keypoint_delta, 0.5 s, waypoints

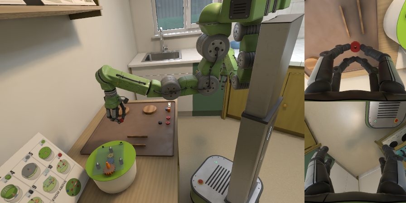R 536 612 1251, 0 100 0, -71 0 -70, 126, tips 18 -74 147, 18 74 147, -18 74 147, -18 -74 147. L -243 489 713, 0 100 0, -39 0 -92, 19, tips 18 18 146, 18 -18 146, -18 -5 146, -18 6 146. Base. Camera 647, -6 49 87, 99 12 0

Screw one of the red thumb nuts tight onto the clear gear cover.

R500500500501500500501500500i500500500m500500500r500500500 L490480422523500509477500483t500487495i500519493m500518490r500483491 B500500500
